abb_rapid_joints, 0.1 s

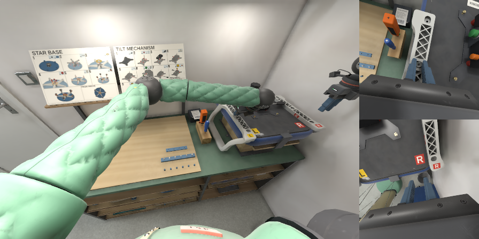R joints 116 99 -105 107 88 -101 4, 529 -764 1170, 0 0 -100, 6 -100 0, 24. L joints 87 -14 -95 84 56 -92 103, 665 -422 1056, 53 4 -85, 7 -100 0, 15. Torso joints 770. Base. Head -6 43. Camera 144 -20 1534, 72 -7 -69, -10 -99 -1
T_ROB_R: MoveAbsJ [115.9,99.2,-104.7,106.5,88.5,-101.1,4.1], vmax, fine, tool0;
T_ROB_R: g_MoveTo 23.9;
T_ROB_L: MoveAbsJ [86.6,-13.9,-95.5,84.5,55.7,-92.2,103.4], vmax, fine, tool0;
T_ROB_L: g_MoveTo 14.9;
Set_torso [769.8];
Set_base [0.0,0.0,0.0];
Set_head [-5.7,42.9];

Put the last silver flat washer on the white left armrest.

T_ROB_R: MoveAbsJ [115.6,99.0,-104.7,107.3,88.7,-100.9,5.1], vmax, fine, tool0;
T_ROB_L: MoveAbsJ [86.6,-13.9,-95.4,84.5,55.8,-92.2,103.4], vmax, fine, tool0;
T_ROB_L: g_MoveTo 5.7;
